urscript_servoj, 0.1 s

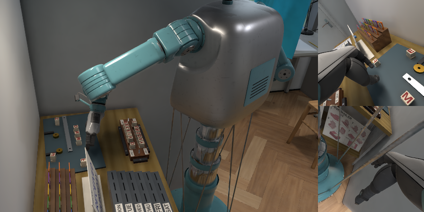R joints -32 29 -29 121 5 -49 -2, 161 -151 -5, -11 -10 -99, 76 63 -15, 96, tips 15 -12 123, 21 106 124, 4 106 125. L joints 39 66 -79 102 53 -98 -166, 261 474 71, 12 20 -97, 82 -56 -2, 15, tips 15 -26 124, 15 -68 125, 7 -43 74. Torso joints 431. Base. Camera -578 987 869, 57 -63 -53, -71 -70 7
servoj([-0.5546, 0.5001, -0.5020, 2.1074, 0.0843, -0.8511, -0.0269]) # right
rq_move(0) # right
set_thumb([0.015, -0.012, 0.123]) # right
set_index([0.021, 0.106, 0.124]) # right
set_middle([0.004, 0.106, 0.125]) # right
servoj([0.6871, 1.1437, -1.3754, 1.7767, 0.9272, -1.7147, -2.8930]) # left
rq_move(216) # left
set_thumb([0.015, -0.026, 0.124]) # left
set_index([0.015, -0.068, 0.125]) # left
set_middle([0.007, -0.043, 0.074]) # left
set_torso([0.431])
set_base([0.000, 0.000, 0.0000])

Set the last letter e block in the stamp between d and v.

servoj([0.7131, 1.1596, -1.3801, 1.6351, 0.8395, -1.6267, -3.0047]) # left
set_index([0.015, -0.067, 0.125]) # left
set_base([0.000, 0.000, 0.0004])
